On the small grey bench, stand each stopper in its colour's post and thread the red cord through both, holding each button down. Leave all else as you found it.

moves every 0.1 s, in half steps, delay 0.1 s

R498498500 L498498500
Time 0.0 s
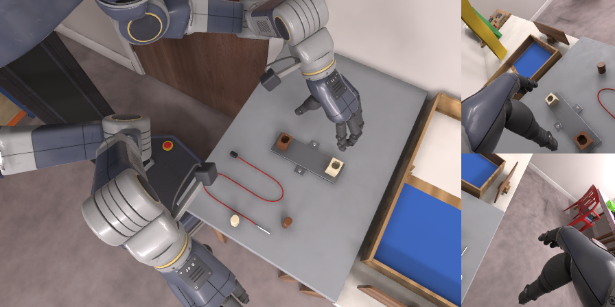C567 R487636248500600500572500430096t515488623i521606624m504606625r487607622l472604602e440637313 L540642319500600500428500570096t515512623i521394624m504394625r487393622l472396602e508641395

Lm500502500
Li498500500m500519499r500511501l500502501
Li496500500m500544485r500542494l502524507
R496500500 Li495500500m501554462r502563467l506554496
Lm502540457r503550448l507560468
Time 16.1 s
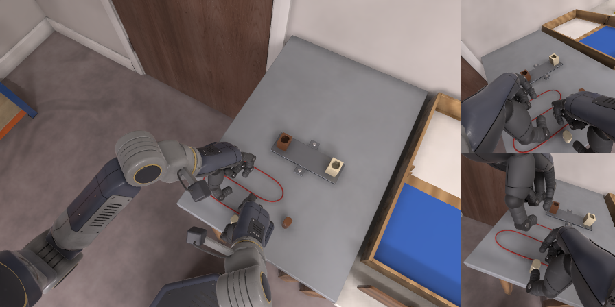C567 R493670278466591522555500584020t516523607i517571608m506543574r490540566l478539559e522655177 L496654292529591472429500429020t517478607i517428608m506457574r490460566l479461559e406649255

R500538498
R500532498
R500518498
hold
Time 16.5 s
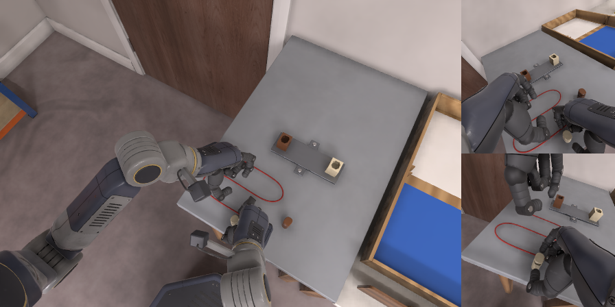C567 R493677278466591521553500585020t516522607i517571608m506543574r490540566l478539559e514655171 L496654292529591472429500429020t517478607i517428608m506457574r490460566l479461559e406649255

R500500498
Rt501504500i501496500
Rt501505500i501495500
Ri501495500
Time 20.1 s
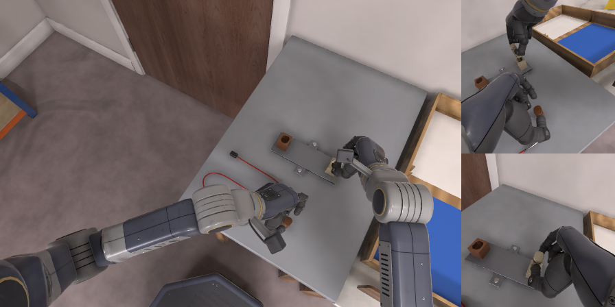C567 R554665310465591521552500585008t518531607i518561608m506545562r490543556l478542551e557638200 L524670275529591471429499429020t517478607i517428608m506457574r490460566l479461559e418651256

hold
hold
hold
R496500498
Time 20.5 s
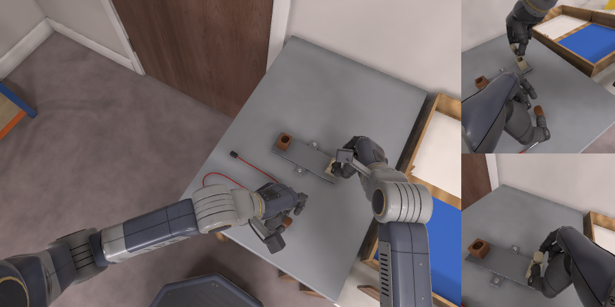C567 R554665310465591521552500585008t518531607i518561608m506545562r490543556l478542551e557638200 L524670275529591471429500429020t517478607i517428608m506457574r490460566l479461559e418651256

hold
hold
hold
R501502494498500500500 L498518498500502500500
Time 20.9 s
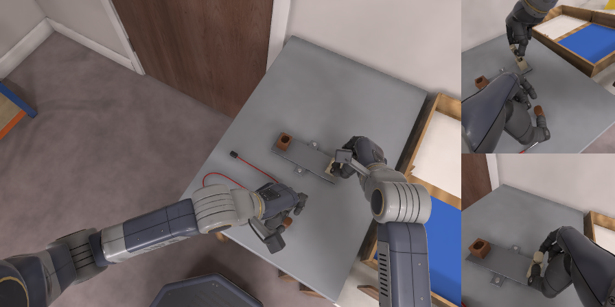C567 R553666310465591521552500585008t518531607i518561608m506545562r490543556l478542551e556638200 L524670275529591471429500429020t517478607i517428608m506457574r490460566l479461559e418651256

R501508492496498498500 L498536498
R501514494e506496499 L498538498500502500500
R500514496 L498532498
R500516498 L498518498
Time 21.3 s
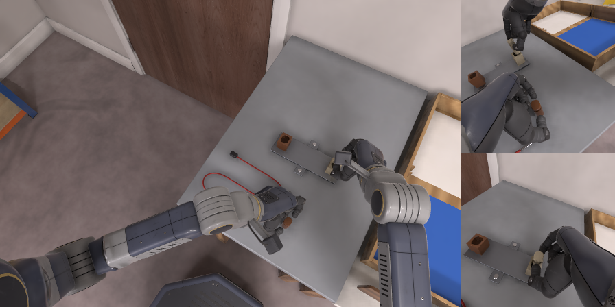C567 R554668309466592519551501586008t518531607i518561608m506545562r490543556l478542551e557638199 L524676275528591470428499430020t517478607i517428608m506457574r490460566l479461559e417652252

R498516498 L498506498
hold
R498514498
Rt498508497 Lt500496500i500504500
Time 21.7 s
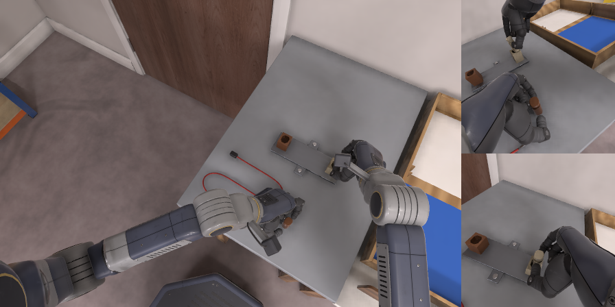C567 R554669309466592520551500586007t519531606i518562608m506545562r490543556l478542551e557638199 L523678275528591470428500430020t517478607i517428608m506457574r490460566l479461559e417653250

Lt500495500i500505500
Li501505500
Li501505500
Lt501499500i501505500
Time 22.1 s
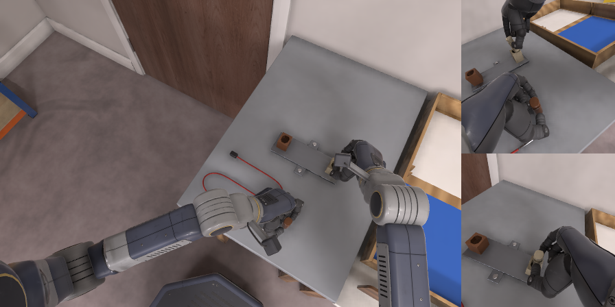C567 R554669309466592520551500586007t519531606i518562608m506545562r490543556l478542551e557638199 L523678275528591470428499430013t517473607i518434608m506457574r490460566l479461559e417653250

Lt501498500i500505500
Lt500497500i500505500
Lt500496500i500505500
L500500500t500500499i500502499
Lt500496498i501505497m500500498r500499498l500500499
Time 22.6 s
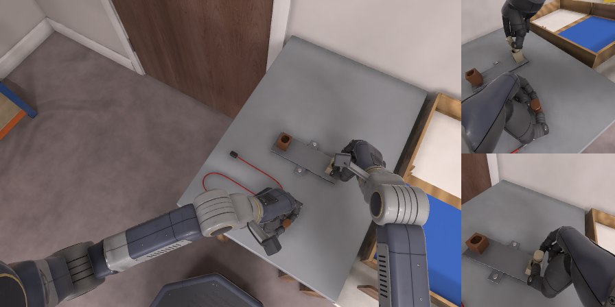C567 R554669309466592520551500586007t519531606i518562608m506545562r490543556l478542551e557638199 L523678275528591470428500430008t517471607i518439609m506457574r490460566l479461559e417653250

L500500500t501492496i502508495m500500497r500500497l501500497
Lt501491496m500500497r500500497
L500496500t501490496i502511495m500500497r500500497l501499497
L498478504m500500497r500500497
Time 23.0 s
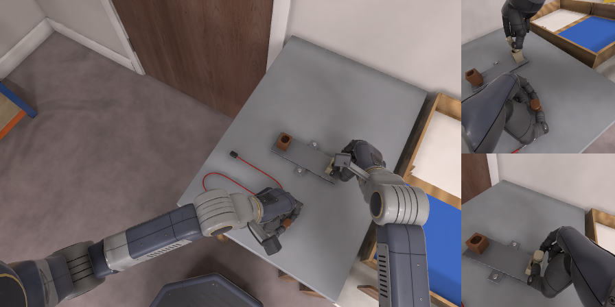C567 R554669309466592520551500586007t519531606i518562608m506545562r490543556l478542551e557638199 L524678275528591470428499430007t518470606i519439608m506457571r490460563l479461557e417653251

Rt497507497i502488493 L499456512t500491496m500500497r500500497l500500498
L501450532500496500500m500500497r500500497l500500498e504484562
L503454554500492500500e507478570
L503466576500486500500m500500497r500499497l500499498e508476564
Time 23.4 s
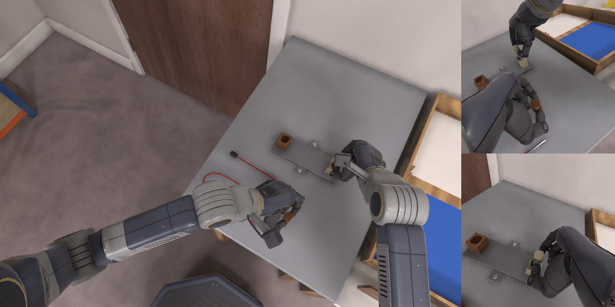C567 R554669309466592520551500586007t519531606i518562608m506545562r490543556l478542551e557638199 L524671279529591471429500429007t518470607i518439609m506457568r490460560l479460554e418651258

L504480590500482500500e509476553
L503486596500482498500e509476549
L503488596500482498500m500499498r499499499l500499499
L503490592500482500500
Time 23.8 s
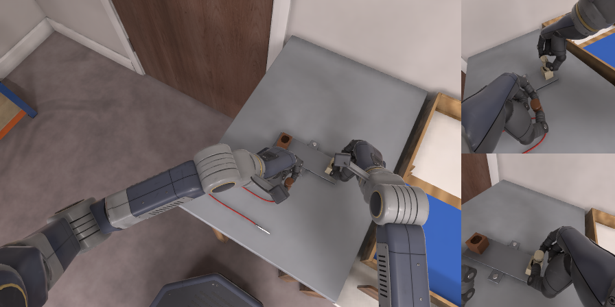C567 R554669309466592520551501586007t519531606i518562608m506545562r490543556l478542551e557638199 L524665298532591474438500422007t518469607i518439609m506457565r490459557l479459552e420645271

L504492588502486500500
L503500578502490500500m500499499r500498499l500500499
L502506564
L501508552
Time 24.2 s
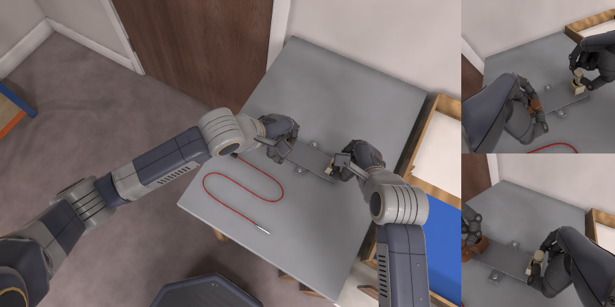C567 R554669309466592520551501586007t519531606i518562608m506545562r490543556l478542551e557638199 L525664317534591478447500415007t518469607i518439609m506455563r490458556l478458551e423640280

L502508542e504484520
L500506522e501488514
hold
hold
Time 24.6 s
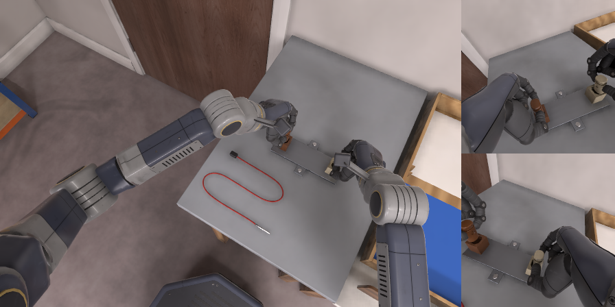C567 R554669309466592520551501586007t519531606i518562608m506545562r490543556l478542551e557638199 L526666326535591478447500415007t518469607i518439609m506455563r490457556l478458551e424637284

Rt497506498i503487493
L502500500500498500500
L504506500502498498500
L504514500504498496500
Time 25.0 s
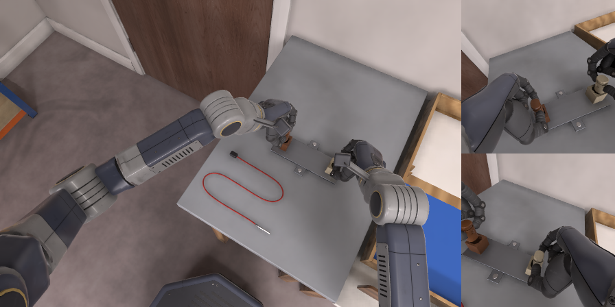C567 R554669309466592520551501586008t518531606i519561607m506545562r490543556l478542551e557638199 L526666326535591478448500415007t518469607i518439609m506455563r490457556l478458551e424637284

L502518498
L500518498
L500518500
Rt499508496i500489495 L500518498
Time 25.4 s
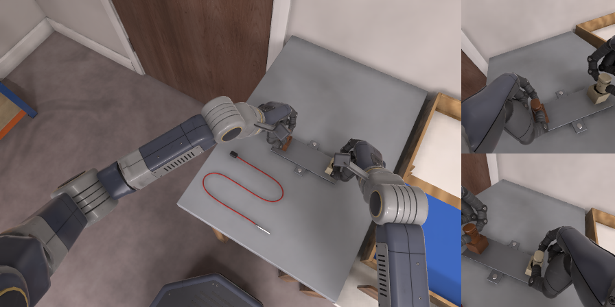C567 R554669310466592520551500586008t517530607i520561607m506545562r490543556l478542551e557638199 L526669327537591480448502414007t518469607i518439609m506455563r490457556l478458551e423639282

L500510498
hold
hold
R498500498500502502500
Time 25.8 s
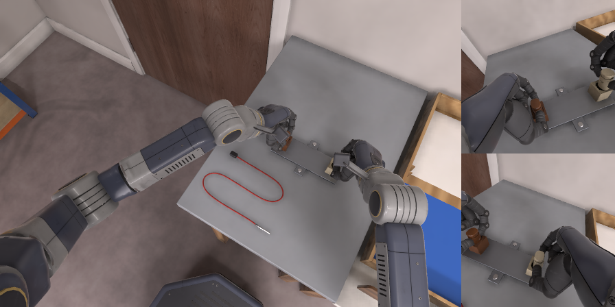C567 R554669310466592520551500586008t516530607i518561607m506545562r490543556l478542551e557638199 L526672327537591480448502414007t518469607i518439609m506455563r490457556l478458551e423639281

R498492500500502504500
R496490500505502506500
R498490500509502507500
R500494498509502507500
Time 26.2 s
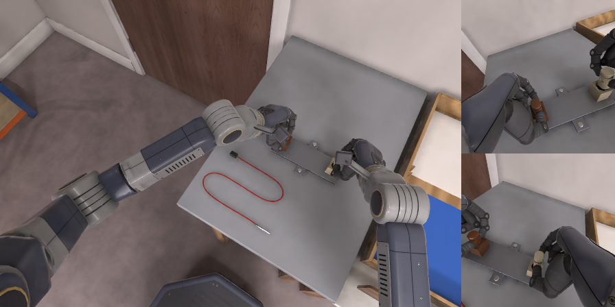C567 R553668310464591521552501585008t515530607i518561607m506545562r490543556l478542551e556638199 L526672327537591480448502414007t518469607i518439609m506455563r490457556l478458551e423639281

R500496498507502507500
R500498498507504507500t502508496
R500498498507504507500
hold
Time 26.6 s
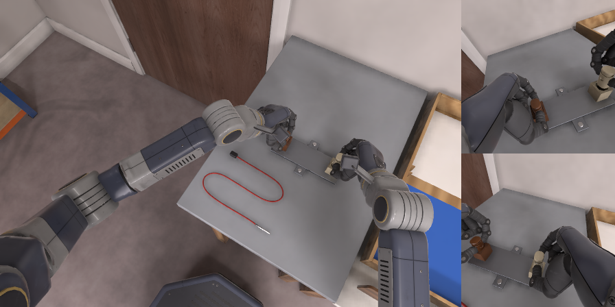C567 R553667310459587527554499584008t516530607i518561608m506545562r490543556l478542551e555640197 L526672327537591480448502414007t518469607i518439609m506455563r490457556l478458551e423639281

hold
hold
R500500498502496500500
R500502498504494502500
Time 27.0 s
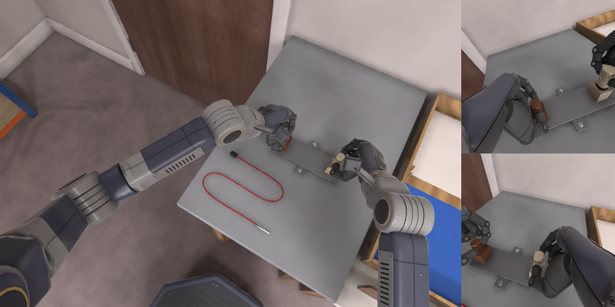C567 R553667310458586529555499584008t517530607i518561607m506545562r490543556l478542551e554641196 L526672327537591480448502414007t518469607i518439609m506455563r490457556l478458551e423639281

R502504498504494502500
R502506498504496500500
R500510500502498500500
R498518498
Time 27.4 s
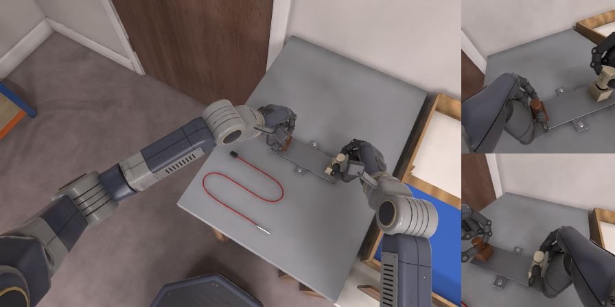C567 R553668310456585530551496586008t517530607i518561607m506545562r490543556l478542551e554641195 L526672327537591480448502414007t518469607i518439609m506455563r490457556l478458551e423639281

R500520498500498500500
R498524498t501509495i502490496
R498512500
hold
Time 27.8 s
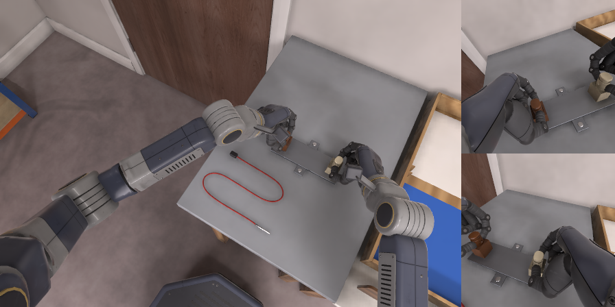C567 R553672310456585529550497586008t517530608i518561607m506545562r490543556l478542551e553642195 L526672327537591480448502414007t518469607i518439609m506455563r490457556l478458551e423639281

hold
Rt500507496i501492497 Lt501494497i501509495
Rt500503499i500497499 Lt500498499i500503498
Rt500499500i500501500 Lt500501500i500499500
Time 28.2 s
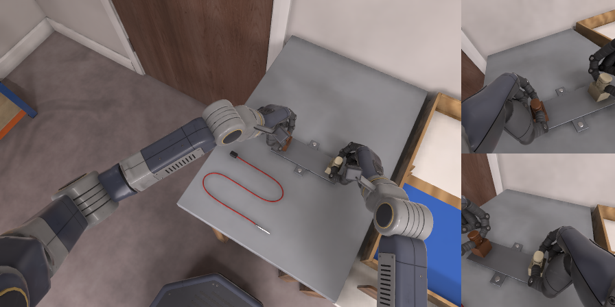C567 R553672310456585529550496586008t517530607i519561607m506545562r490543556l478542551e553642195 L526672327537591480448502414007t518469607i518439609m506455563r490457556l478458551e423639281

Rt500498500i500502500 L500500498t500502500i500498500
Rt500496500i500503500 Lt500504500i500497500
Rt500495500i500504500 Lt500505500i500496500
Rt499493500i499507500m500499505r500498504l500498504 Lt499507501i499492500m500501505r500502504l501501504
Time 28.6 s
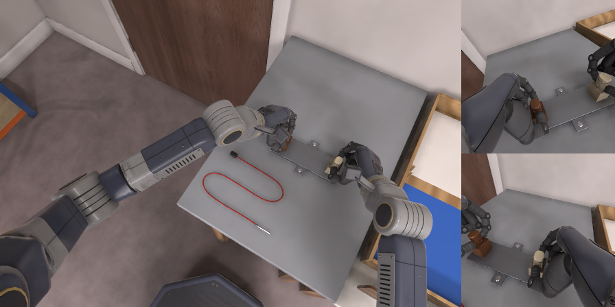C567 R553673310455585529550497586011t517528607i518563607m506545562r490543556l478542551e553642195 L526672327537591480448502414011t518472607i518437609m506455563r490457556l478458551e423640281

Rt499494500m500498507r500499504l500499503 Lt499503499i499494499m500502507r500501503l500501503
Rt499495499m500498507r500498507l501498506 Lt499501499i499497499m500502507r500502507l501502506
Rt500501499m500500506l501500503 Lm500500506r500501504l500501503
R500494498m500500505r500500503l500500503 L500494498m500500505r500500504l500500503
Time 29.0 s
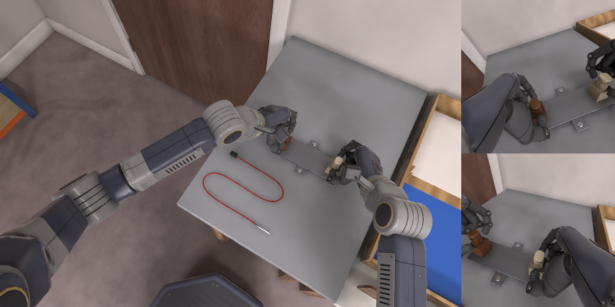C567 R553673310455585529550497586020t517521607i517570607m506543569r490541560l478540555e553642195 L526672327537591480448502414019t517477606i517430608m506457569r490458560l478460555e423640281

R498476498t500503500r500500502l500500502 L500476498r500500502l500500502
R502458498500502500500t500503500i500496500r500500503l500499503 L497460494t501496500i501504500r500501503l501500503
R513452491494504505500t500504500i500495500e523484506 L489462473502502504500t501495500i501505500
R524456482489508509500t500504500i500495500e529478507 L479472450505502508500i501505500
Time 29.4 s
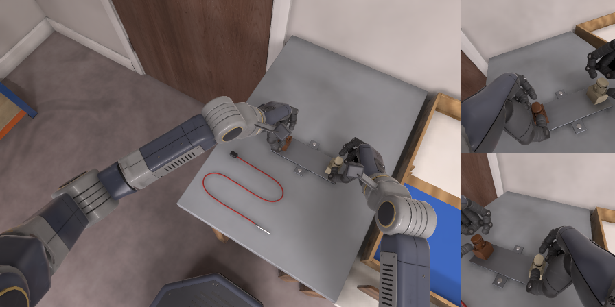C567 R553668310456585530551497586017t517524606i517569607m506543574r490541565l478539559e554641195 L526667326537591480448502414017t517476606i517431608m506457574r490459564l478461559e423639282

R534462477483512514500t501503500i501495500 L473488426505502510500i500505500
R538470474481514514500t501502500i501495500 L468500415505502512500t500499500i500504500e480524462
R532480479485512511500t500502500i500495500 L465508409505504514500t500498500e480526458
R521488486489508509500t500503500i500495500 L465508409505504514500t500497500e485528449
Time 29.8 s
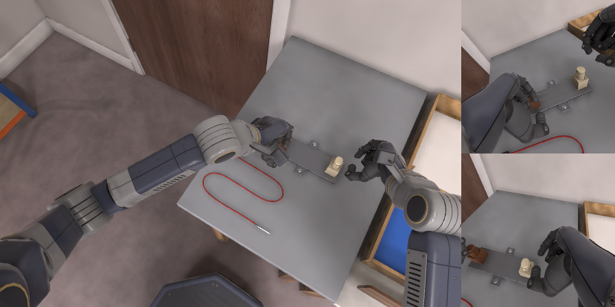C567 R560660306451584524558511581010t518528606i518562608m506543574r490541566l478539560e560637197 L521664312530594483447502415009t518471606i518437608m506457574r490460566l479461560e420643275

R509492493t500504500i500495500 L465508409505504514500t500500499i500502500e489528445
R502496498t500504500i501495500 L466508411505504514500t500497499i501505498m500500499r500500499l500500499e490526441
Rt500504500i501495500 L466514415505502512500t500499500i500501499m500499500r500500501l500501500e489526431
Rt500504500i501495500 L466524421505502510500t500496499i500503498m500500499r500500499l500500499e487522423
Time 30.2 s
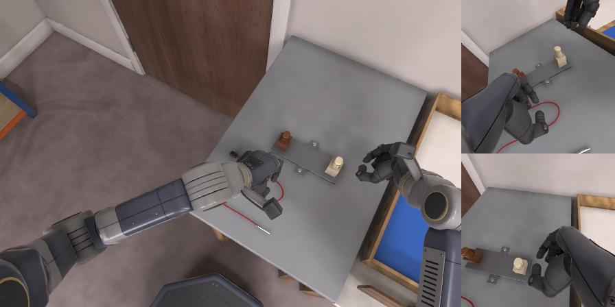C567 R563658304448583522560517578002t517532606i519556608m506543574r490541566l478539560e562635197 L513666293521597487445501417006t518469606i518440608m506457574r490460566l479461560e417649262

Rt500504500i500496500 L474536436503502508500t500500501i500497501m500500501r500500501l500500501e473508452
Rt500503500 L484546453t500500501e462492498
Rt500503500 L487548469e461488516
Rt500504500 L488540479e473490515
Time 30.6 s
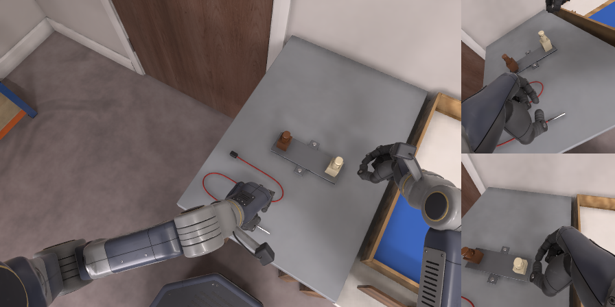C567 R563658304448583522560517578000t517537607i519551608m506543574r490541566l478539560e562635198 L508673279516598489444500417004t518467606i518439607m506457574r490460566l478461560e411651252

Rt500505500 L493520489l500500499
Rt500505500
Rt501502498i501497498r500500499l501500499 L500500496
Rm500500497r500500497l501500498
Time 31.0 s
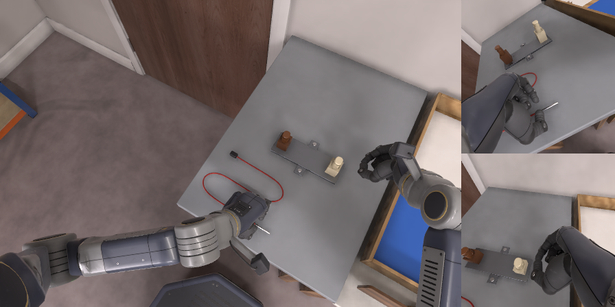C567 R563658304448583522560517578000t517540607i519552609m506543574r490541566l478539560e562635198 L506679276516598489444500417005t518468607i518438608m506457574r490460566l478461560e407650255

Rl501500497 Ll501500500
Rt500502499m500500497r500500497 L498500500
Rm500500497r500500497l500501498 L498510500
Rr500501498 L496520500
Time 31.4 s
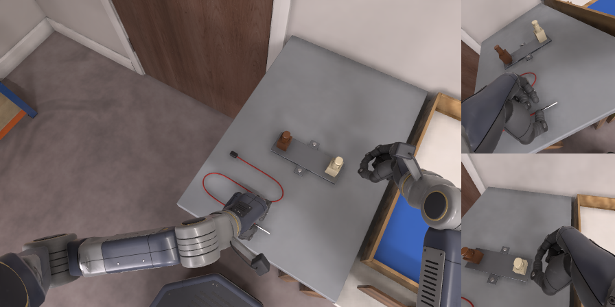C567 R563658304448583522560517578000t518540606i520551608m506543571r490540563l479539557e562635198 L506679276516598489444500417005t518468607i518438608m506457574r490460566l479461559e407650255

Rl500501499 L496522500
Rl500500499 L498518500
Rr500500499 L498510498
hold
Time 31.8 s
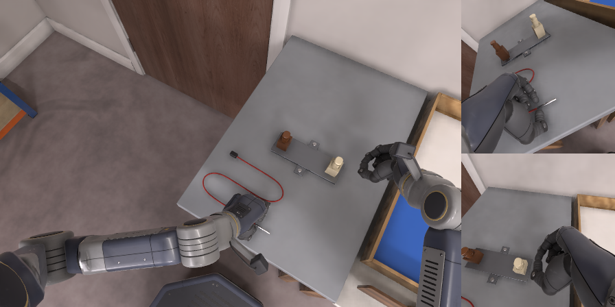C567 R563658304448583522560517578000t518540606i520551608m506543569r490541561l479540555e562635198 L506683276516598489444500417005t518467606i518438608m506457574r490460566l479461559e405649256

Rt500502499
Ri500498499 Lt500497500i500504500
Lt500496500
R500498498 Li500505500
Li500504501
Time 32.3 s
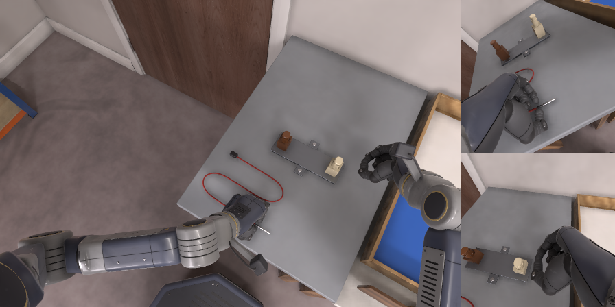C567 R563658304448583522560517578000t517540606i519551608m506543569r490541561l479540555e562635198 L506683276516598489444500417001t518465606i518441607m506457574r490460566l479461559e405649256

Li500504501
Lt500499501i501504501
Rt500501499 L498504498t500498500i501505500
Ri500499499
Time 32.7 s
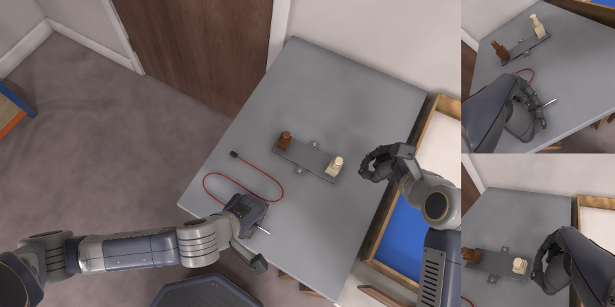C567 R563658304448583522560517578000t517540606i519551608m506543569r490541561l479540555e562635198 L506683277516598489444500417000t518463606i519445608m506457574r490460566l479461559e405649256

Lt500497500
Lt500499499i500501499r500500499
Lt500497498i500504498m500500498r500500498l500500498
Lt500496498i500505497m500500497r500500497
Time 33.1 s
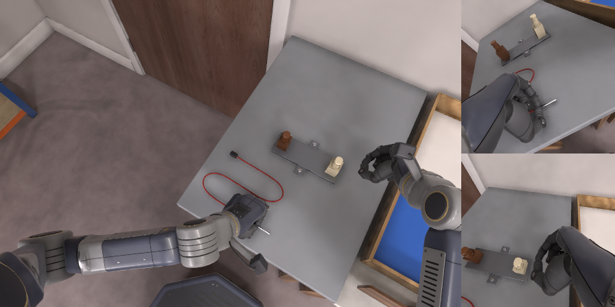C567 R563658304448583522560517578000t517539606i519551608m506543569r490541561l479540555e562635198 L506683276516598489444500417000t518462606i519447608m506457574r490460566l479461559e405649256

L498502498t500495498i501506497m500500497r500500497l500500497
L498490498t500494497m500500497r500500497
L498476500i501507497m500500497r500500497l501499498
Rt500502499 L499460510t501492497i502507496m500500497r500500497l501499498
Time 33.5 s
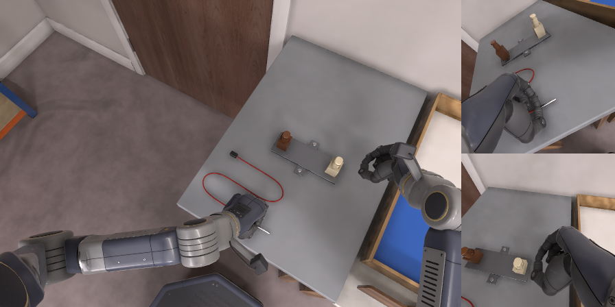C567 R563658304448583522560517578000t517539606i519551608m506543569r490541561l479540555e562635198 L506682276516598489444500417000t518462606i519448608m507457571r490460563l479461556e405649256

L498454522502500500500t500495498i501505497m500500497r500500497l500499498
Ri501498499 L497456534504500500500t500496498m500500497l500500498
L497462549506500497500i499504497m500500497r500499498l500500498e515504493
L494476567509500493500l500499498e500498504
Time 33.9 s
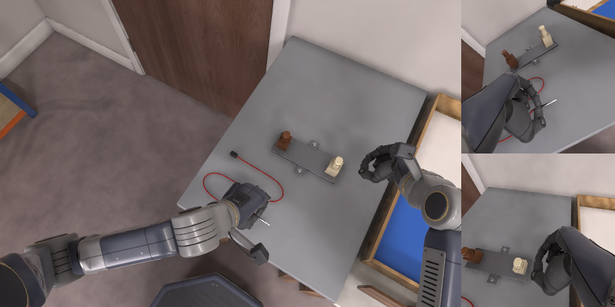C567 R563658304448583522560517578000t517539606i519551608m506543569r490541561l479540555e562635197 L506674280516598490444501417000t518462606i520448608m507457567r490460560l479460554e409650254

R494500501i500498499 L494490581513498489500m500499498r500499499e486492517
R479502510 L492494589513496489500t501495498i501505497r500499499
R460502522 L490494591513498489500
R441502536 L492494591515498489500t501494497i501506496m500499499r499499499
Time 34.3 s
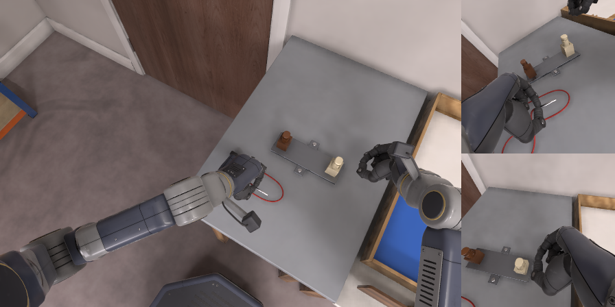C567 R561658305448583522560517578000t517539606i520551608m506543569r490541561l479540555e561635198 L505670299522598498446511417000t517462606i520448608m507456564r490459558l478459552e407649257

R426504545 L492496591515496489500t501493497i501507496r499499499l500500499
R420504548 L494496587515498489500t501492496i501508495
R420504546e484486546 L498496581515498489500i501509495r500499499e491482533
R422502545e484484546 L506500564511498491500t501490495i501510494e501484534
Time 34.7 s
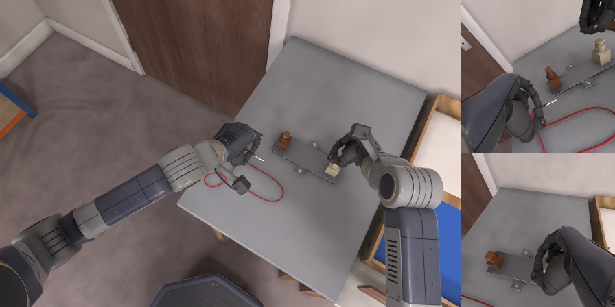C567 R546660314448583521560517578000t517539606i520551608m506543569r490541561l479540555e558634206 L504669320530595509448524418000t518462606i520448608m507455563r490458557l478459551e405646263

R426504543e480486546 L518504546
R439508534 L529506531504500498500
R454512524 L532506525
R465514517 L532508519
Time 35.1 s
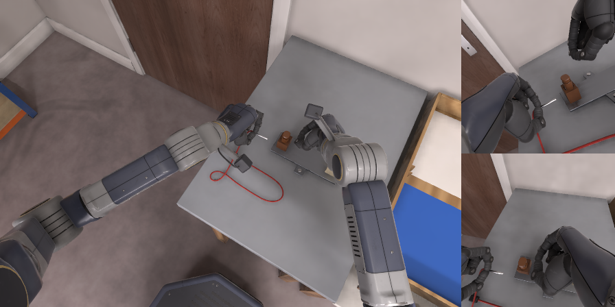C567 R531661324448583521560517578000t517539606i520551608m506543569r490541561l479540555e554632215 L508670332534593514450530419000t517462607i519448609m507455563r490457556l478459551e406643270

R475514514 L529508513t501491495i502509494m500500499
R487508507500500500500 L516504504t501492496i502508495
Lt501495498i501505497
L500498498
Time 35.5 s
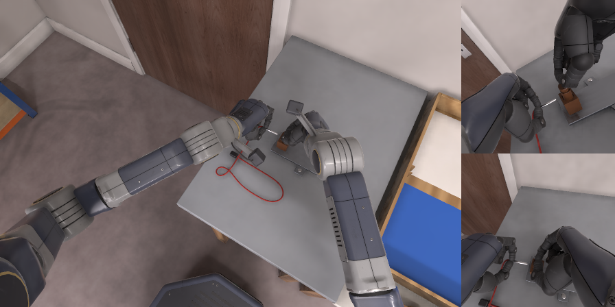C567 R525664327448583521560517578000t517539606i520551608m506543569r490541561l479540555e551631219 L514672335534593514450531419000t517462607i519448609m507455562r490457556l478459551e411642275

R500498496 Lm500500501
hold
hold
hold
hold
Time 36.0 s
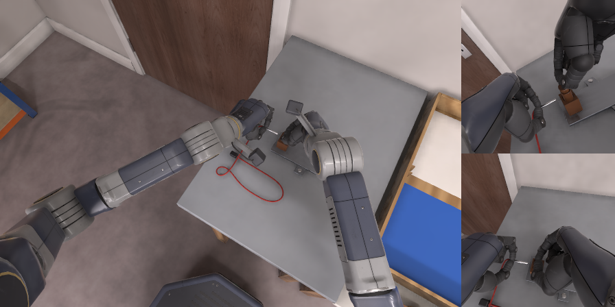C567 R525664327448583521560517578000t517539606i520551608m506543569r490541561l479540555e551631219 L514672335534593515450531419000t517462607i519448609m507455563r490457556l478459551e411642275

hold
R502508496 L504496496500500498500
R502516496 L509494493498502498500
R502518496500502500500 L513494491
R500516498 L513498491
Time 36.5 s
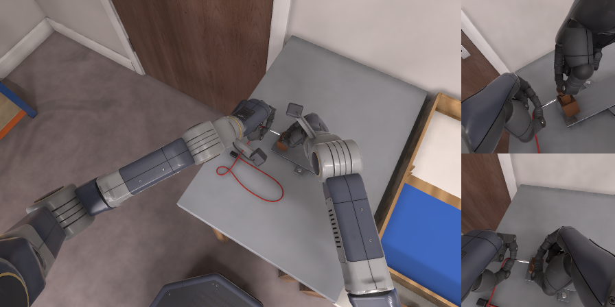C567 R525666327448583521560517578000t517539606i520551607m506543569r490541561l479540555e550632218 L515671335535593513449531419000t517462607i519448609m507455563r490457556l478459551e412642275

L515500489
R500508496t500503498i500498499 L517498488
Rt501507496i501494497m500501499 L517498488
Rt501510496i501492496m500500497r499501498l500501498 L519500486
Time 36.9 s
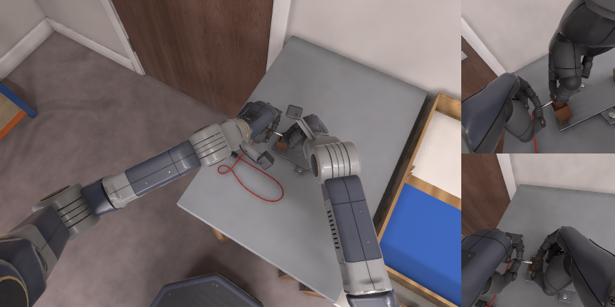C567 R525667327448583522561517578000t517540605i520550606m506543569r490541561l479540555e550632218 L519671333535593513449530419000t517462607i519448609m507455563r490457556l478459551e414642276

Rm500500497r500500497 L519500486
Rm500500497r500501497l500501498 L519498488
Rm500501498r500501498l500501498 L511498491
Rt501509495m500501498
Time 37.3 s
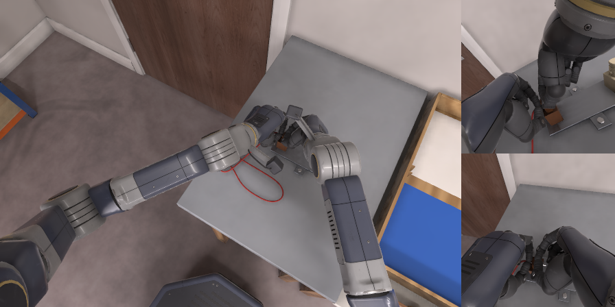C567 R525667327448583522561517578000t518540606i521550607m506544565r490542558l478541553e550632218 L523671330535593513449530419000t517462607i519448609m507455563r490457556l478459551e417642276

Rm500501498r499501498
hold
Rr500501499
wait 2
L502500500
hold
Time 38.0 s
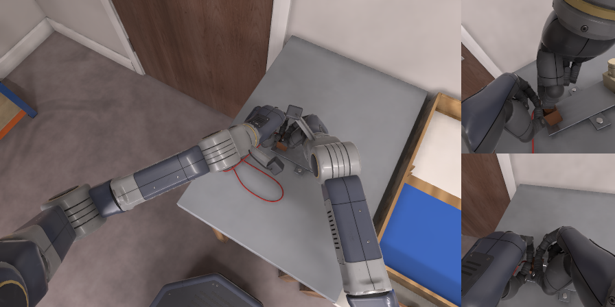C567 R525667327448583522561517578000t518540605i521550607m506545563r490543556l478542551e550632218 L522671330535593513449530419000t517462607i519448609m507455563r490457556l478459551e417642276

L502498498
hold
hold
R500492496498498498500t501508496i500493496m500500501r500500501
R503478494496496496500t500501498i499499498m500499505r500499502l501498502 Ll500500501
